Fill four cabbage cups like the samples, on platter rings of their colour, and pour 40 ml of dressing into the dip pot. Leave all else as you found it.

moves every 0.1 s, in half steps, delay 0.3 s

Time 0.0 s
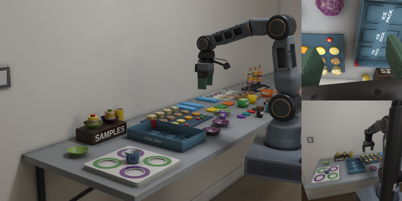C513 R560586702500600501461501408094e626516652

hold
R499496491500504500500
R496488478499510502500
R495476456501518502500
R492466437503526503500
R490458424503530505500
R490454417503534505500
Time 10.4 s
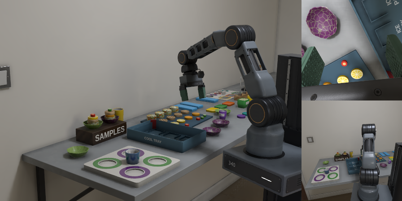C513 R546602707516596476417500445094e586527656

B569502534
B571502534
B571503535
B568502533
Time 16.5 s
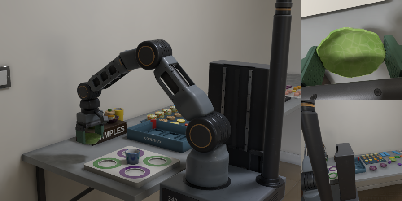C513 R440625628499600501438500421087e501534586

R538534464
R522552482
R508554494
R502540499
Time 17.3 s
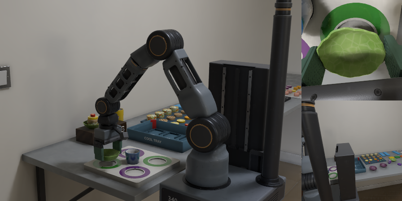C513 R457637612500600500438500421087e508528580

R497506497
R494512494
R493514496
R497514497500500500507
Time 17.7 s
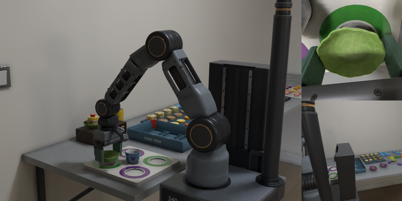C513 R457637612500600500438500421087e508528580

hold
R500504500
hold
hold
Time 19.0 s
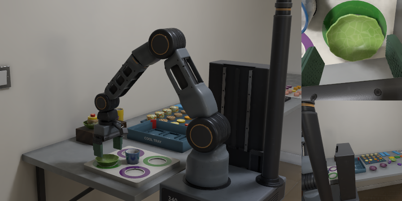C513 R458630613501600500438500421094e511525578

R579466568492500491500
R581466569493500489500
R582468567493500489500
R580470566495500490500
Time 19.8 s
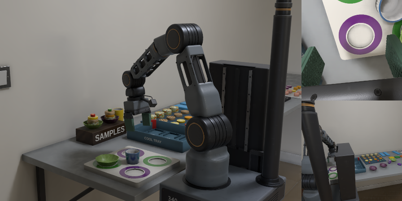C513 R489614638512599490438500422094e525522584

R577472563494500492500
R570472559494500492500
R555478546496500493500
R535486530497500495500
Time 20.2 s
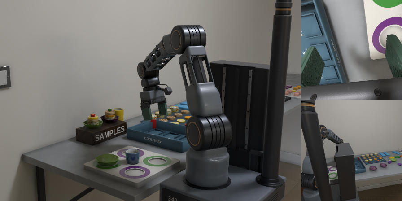C513 R506607652518597485437499422094e529524590

R519494514
hold
hold
R498500499
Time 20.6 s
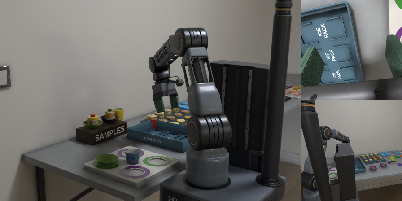C513 R518602662522596481437499422094e531526596

hold
hold
B496500502
B484500507
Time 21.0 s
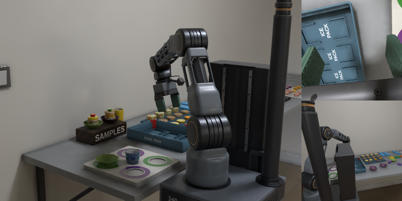C513 R518602663523596481437500422094e531527596

B468500514
B455499521
B448499525
R498500499 B448499524
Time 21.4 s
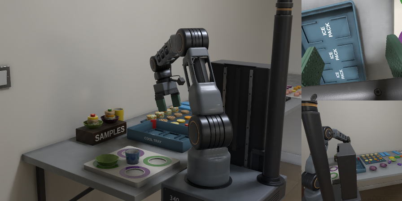C513 R520602665523596482438500422094e533527598

B455499519
B467499515
B483500507
B493500500
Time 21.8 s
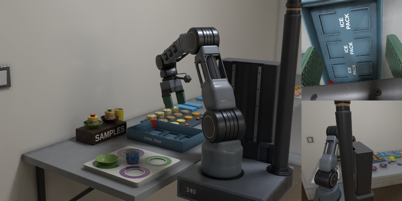C513 R527602680524596483443500418094e543527613

B491500497
R502500501 B482500497
B473500497
B466500497
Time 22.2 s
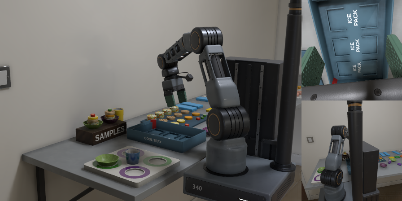C513 R528602685525596484445500417094e548527620

B459500496
B451500496
B445500495
B439500495
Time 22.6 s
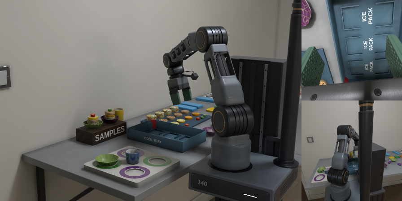C513 R536602695524596484444500417094e554527629

R501500502 B436500494
B432500494
B430500494
B428500494
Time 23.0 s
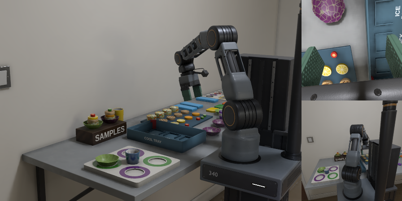C513 R551602716524596483443500418094e567527648

B427500493
B428501493
B430501494
B433500495
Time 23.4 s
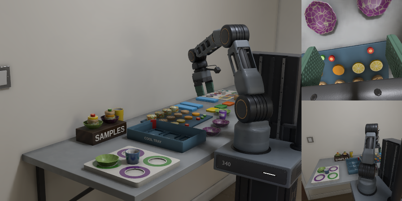C513 R572602745524596483442500419094e589527679

B436500497
B440500495
B446500495
B452500495
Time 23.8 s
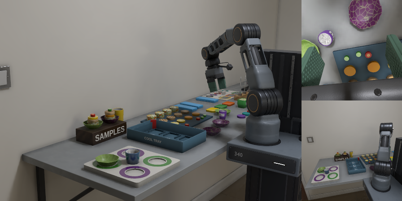C513 R589602766523596482440500420094e602527697

B458500496
B465500496
B473500498
B482500498
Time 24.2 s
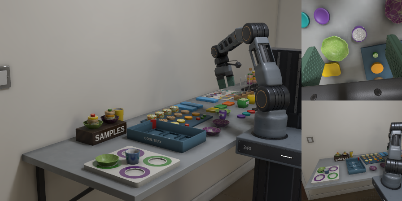C513 R603602784523596482439500421094e617527716

B491500499
hold
hold
hold
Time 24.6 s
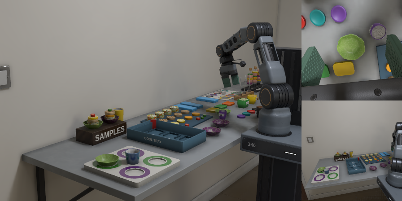C513 R611602793523596482439500421094e624527726

hold
R496518505505502506500 B500500500
R494540513509506511500
R492568520514508517500
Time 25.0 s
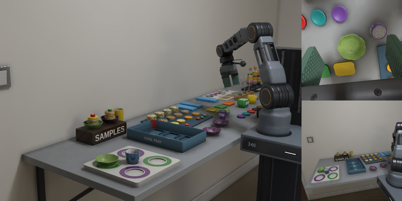C513 R611602793523596482439500421094e625527727

R487588527518510522500
R485598529520512523500
R488592526519510520500
R493572517515506513500
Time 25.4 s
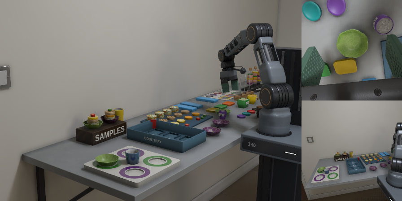C513 R609613796513598488435500424094e625528729

R496548507508504507500
R497524503
hold
R500502500
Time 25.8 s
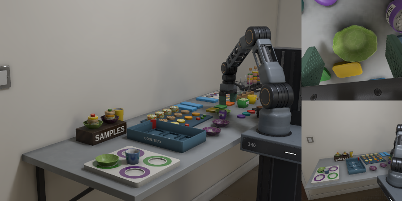C513 R607630801501600499431500428094e625532734

hold
R498502501
R489510509
R480520519
R477534520
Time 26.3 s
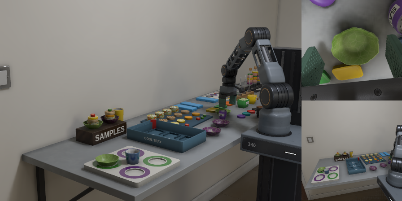C513 R607632801500600500430500428094e625533736

R481544515500498500497
R489544507500500500496
R497534503502500501500
R500520500502500501497
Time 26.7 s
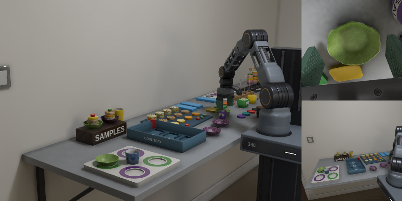C513 R603638805500600500431500428094e622538741

hold
hold
hold
hold
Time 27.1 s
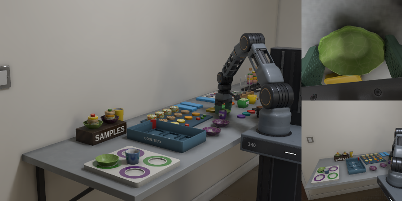C513 R602643805500600500431500428088e621540743

R500502500500500500497
R500502500500500500496
R500502500500500500509
R500502500500500500497
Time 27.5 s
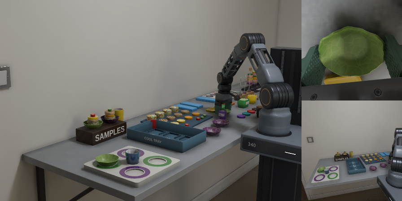C513 R602643805500600500431500428087e621540743

R500498500500500500496
R500482500500500500509
R500460500
R501434498
R498420493
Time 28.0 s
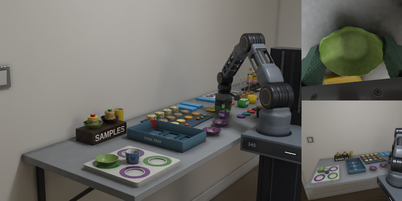C513 R602643805500600500431500428085e621540743

R489430476
R477454453498498499500
R464480426
R455492407
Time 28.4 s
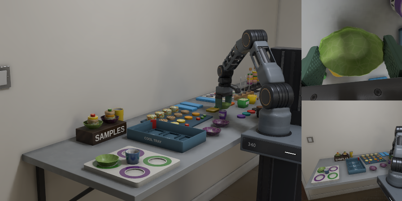C513 R602631805500600501431500428085e623535737

R454498398
R452498397500498500500
R450500397
R450500397498498501500
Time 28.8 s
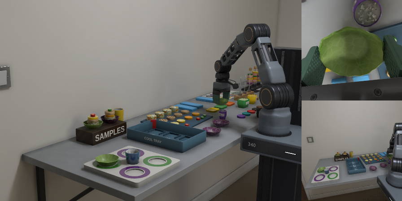C513 R595625791500600500431500427086e622527726

R451498395498498501500
R453498395
R451498395500498500500
R450500397
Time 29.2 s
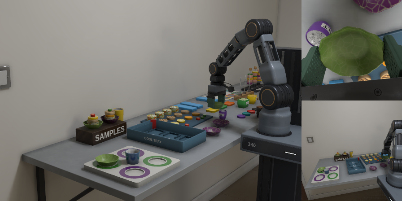C513 R583625766500600500432500426086e621521711

R450500399498498501500
R450498397498498501500
R452498397
R450500397498498499500
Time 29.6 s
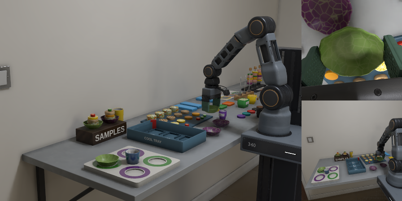C513 R574625747500600501433501426086e621519704

R450500397
R450500397
R449500394499498502500
R448500396
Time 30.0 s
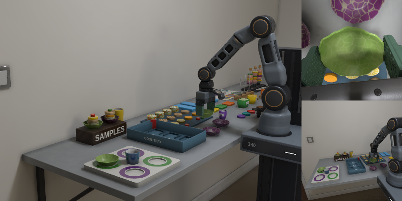C513 R563624725500600501434501425086e620518697

R448498396498498499500
R449500394498498499500
R449500394
R449500394498498501500
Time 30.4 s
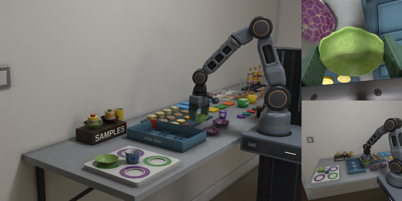C513 R553624703500600501435501424086e616519692

R448500396
R448500396498498499500
R448500396
R448500396500498500500
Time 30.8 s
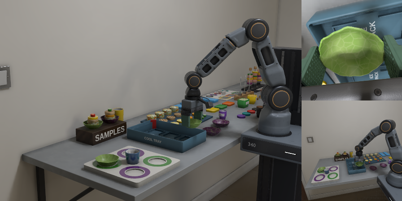C513 R542624681500600500436500423086e608521686

R450500399
R454502406498498501500
R464502428498498501500
R476500455
